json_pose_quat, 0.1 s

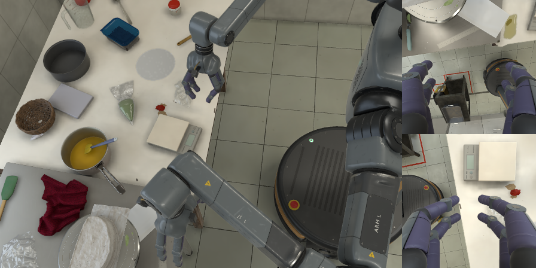R 606 38 777, 0 33 -95, 100 2 0, 39, tips 22 -29 176, 22 29 176, -22 29 176, -22 -29 176. L 463 544 934, 0 0 -100, 0 -100 0, 151, tips 22 88 176, 22 -88 176, -22 -88 176, -22 88 176. Camera 230 742 1952, 24 -41 -88, -93 -34 -10
{"right": {"position": [0.606, 0.038, 0.777], "rotation": [0.117, -0.692, -0.703, -0.116], "gripper": 0.039, "thumb": [0.022, -0.029, 0.176], "index": [0.022, 0.029, 0.176], "middle": [-0.022, 0.029, 0.176], "ring": [-0.022, -0.029, 0.176]}, "left": {"position": [0.463, 0.544, 0.934], "rotation": [0.000, 1.000, 0.000, 0.000], "gripper": 0.151, "thumb": [0.022, 0.088, 0.176], "index": [0.022, -0.088, 0.176], "middle": [-0.022, -0.088, 0.176], "ring": [-0.022, 0.088, 0.176]}}

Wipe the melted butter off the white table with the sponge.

{"right": {"index": [0.022, 0.029, 0.175]}}
